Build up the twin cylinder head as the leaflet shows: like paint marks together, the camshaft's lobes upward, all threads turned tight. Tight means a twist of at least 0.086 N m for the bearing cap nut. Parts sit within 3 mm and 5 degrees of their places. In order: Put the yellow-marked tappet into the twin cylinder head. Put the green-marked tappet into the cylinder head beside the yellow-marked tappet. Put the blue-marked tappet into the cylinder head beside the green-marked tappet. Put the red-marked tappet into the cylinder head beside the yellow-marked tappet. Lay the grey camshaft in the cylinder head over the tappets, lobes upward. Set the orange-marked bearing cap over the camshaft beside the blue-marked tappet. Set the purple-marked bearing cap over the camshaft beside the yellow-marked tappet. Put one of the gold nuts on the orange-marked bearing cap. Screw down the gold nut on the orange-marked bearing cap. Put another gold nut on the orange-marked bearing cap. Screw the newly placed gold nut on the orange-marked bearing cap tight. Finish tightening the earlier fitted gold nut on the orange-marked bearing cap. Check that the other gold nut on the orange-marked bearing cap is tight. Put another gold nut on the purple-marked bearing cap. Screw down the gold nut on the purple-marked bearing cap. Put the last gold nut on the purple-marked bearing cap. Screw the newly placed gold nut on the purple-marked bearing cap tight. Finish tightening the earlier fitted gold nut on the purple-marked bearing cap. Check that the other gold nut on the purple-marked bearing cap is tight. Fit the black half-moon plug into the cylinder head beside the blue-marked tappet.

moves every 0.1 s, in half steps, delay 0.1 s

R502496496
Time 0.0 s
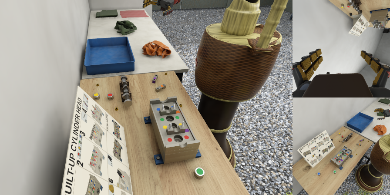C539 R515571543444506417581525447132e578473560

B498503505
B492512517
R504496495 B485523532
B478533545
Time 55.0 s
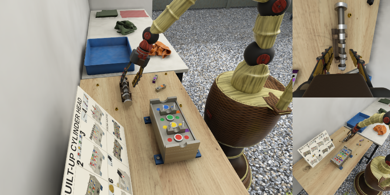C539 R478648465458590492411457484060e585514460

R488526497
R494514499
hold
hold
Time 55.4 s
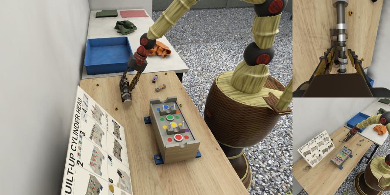C539 R476654464457590492411457484048e580519460

R503496500500500500460
R503496500500500500460
R503496500500500500460
hold
hold
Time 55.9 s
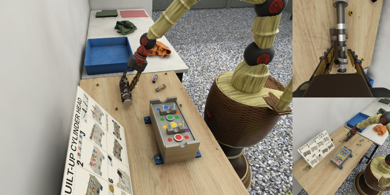C539 R476654464457590492411457484048e580519460

R503496500500500500460
R502496499500500500460
hold
R503500500
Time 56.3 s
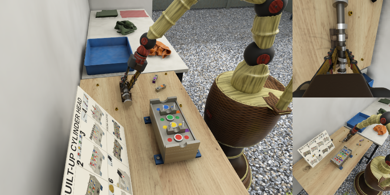C539 R476653464457590492411457484029e580518460

hold
hold
hold
R504476499
R509452491
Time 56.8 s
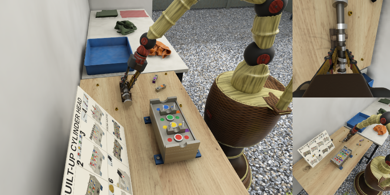C539 R476653464457590492411457484027e580518460

R522426472
R537414448
R551414431
R555426420
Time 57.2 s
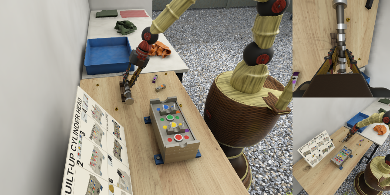C539 R479646460458591493411458483027e588511457

R554434418
R554438418
R553436419
R554436418
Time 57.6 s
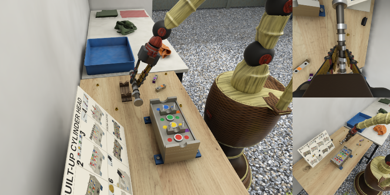C539 R492632442458590494411457483027e602503451

R556438417
R559442417
R560450416e551480492
R561458414e544484493
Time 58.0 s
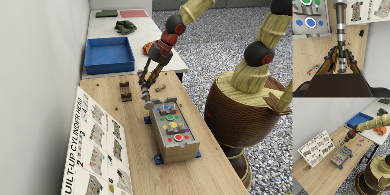C539 R504622425458590494411457483027e616498447

R561470411e537490493
R563482410e525500494
R563486410e520502493
R563488410e516502491
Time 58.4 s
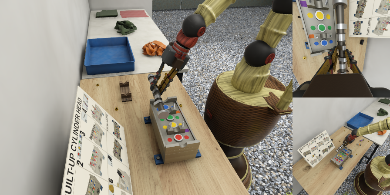C539 R516618406458590494411457483027e625496446

R562490412e509502489
R560496419
R544512441
R525528467
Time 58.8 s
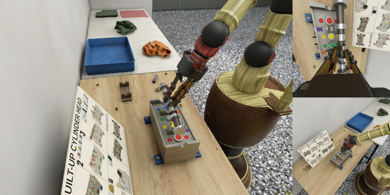C539 R529618388457590495411457483027e628496443

R511532487
R503526498
R503516500496500501500
R504508502
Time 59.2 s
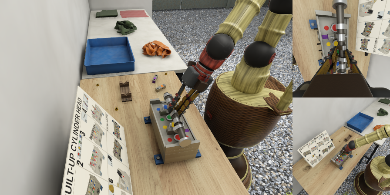C539 R531627384458590494411457483027e624498440

R504498502
hold
hold
hold
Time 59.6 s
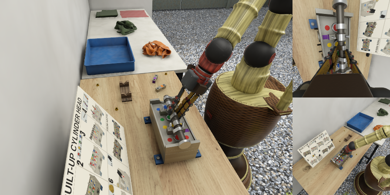C539 R531629384458590493411457484027e623499439

hold
hold
R504490502497500502500
R502488503
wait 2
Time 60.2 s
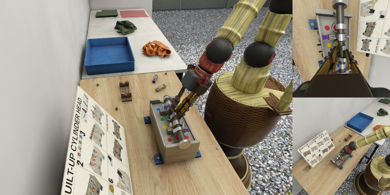C539 R531629384457590493411456484027e624499439

hold
hold
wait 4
R502498503492498503500
R504508505488496504500
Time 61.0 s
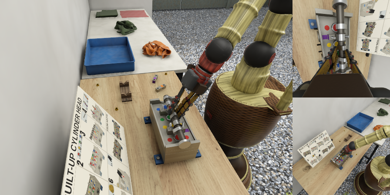C539 R531629384457590492412456484027e624499439

R506512505491498504500
R505508504494500502500
R503508500
R504508502
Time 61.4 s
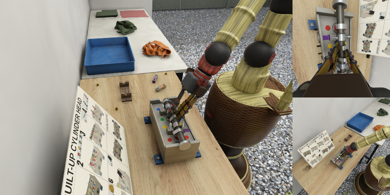C539 R531633384456589487413454485027e623500440

R504502502
hold
R505490504498500501500
hold
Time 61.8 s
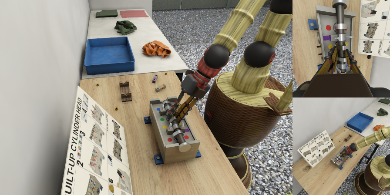C539 R531635384456589487413454484027e622501439

hold
R502498503500500500516
hold
hold
hold
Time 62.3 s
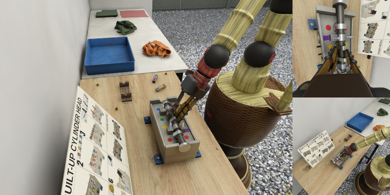C539 R531635384455589487413454484027e622501439

hold
hold
R501494502
R501472502
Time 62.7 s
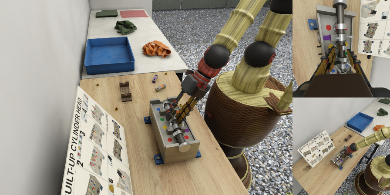C539 R531635384455589487413454484043e622501439

R502446503
R501420512500498500500
R499410526499496498513
R496428555496490495500
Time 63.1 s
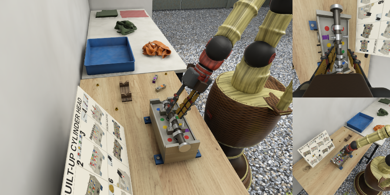C539 R531626384455589487413454484043e627497442

R495458585497486492524
R492486605504484495500
R490502611511484502534
R491518613516486505500
